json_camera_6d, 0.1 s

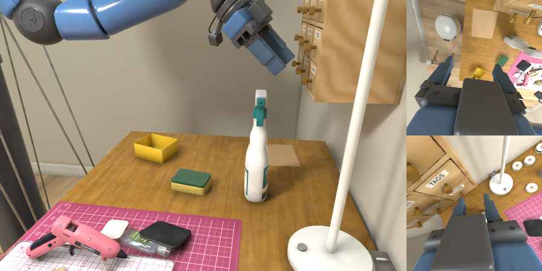R 152 -144 561, 68 73 5, -52 53 -68, 44. L 157 -328 829, 2 91 40, -18 40 -90, 94. Camera 442, -2 -91 -40
{"right": {"position": [0.152, -0.144, 0.561], "rotation": [0.522, -0.434, -0.734, -0.516, 0.525, -0.677], "gripper": 0.044}, "left": {"position": [0.157, -0.328, 0.829], "rotation": [0.983, 0.051, -0.175, -0.181, 0.402, -0.897], "gripper": 0.094}}

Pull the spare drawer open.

{"right": {"position": [0.162, -0.144, 0.579], "rotation": [0.596, -0.588, -0.547, -0.314, 0.456, -0.833], "gripper": 0.044}, "left": {"position": [0.157, -0.328, 0.829], "rotation": [0.983, 0.051, -0.176, -0.181, 0.402, -0.897], "gripper": 0.094}}
